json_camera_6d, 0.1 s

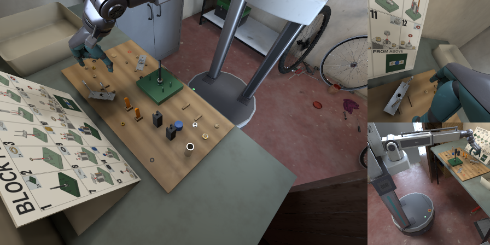R -281 -181 529, -2 48 87, -98 -20 9, 52, tips 15 -1 122, 15 95 121, 6 36 87, -9 32 79, -18 32 71. Base. Camera 1325, 11 -49 -86
{"arm": {"position": [-0.281, -0.181, 0.529], "rotation": [-0.215, 0.852, -0.478, -0.976, -0.199, 0.086], "gripper": 0.052, "thumb": [0.015, -0.001, 0.122], "index": [0.015, 0.095, 0.121], "middle": [0.006, 0.036, 0.087], "ring": [-0.009, 0.032, 0.079], "little": [-0.018, 0.032, 0.071]}, "base": [0.000, 0.000, 0.000]}

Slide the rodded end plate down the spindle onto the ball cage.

{"arm": {"position": [-0.282, -0.178, 0.527], "rotation": [-0.211, 0.853, -0.477, -0.977, -0.195, 0.084], "gripper": 0.051, "thumb": [0.015, -0.001, 0.122], "index": [0.015, 0.095, 0.121], "middle": [0.006, 0.036, 0.087], "ring": [-0.009, 0.032, 0.078], "little": [-0.018, 0.032, 0.071]}, "base": [0.000, 0.000, 0.000]}
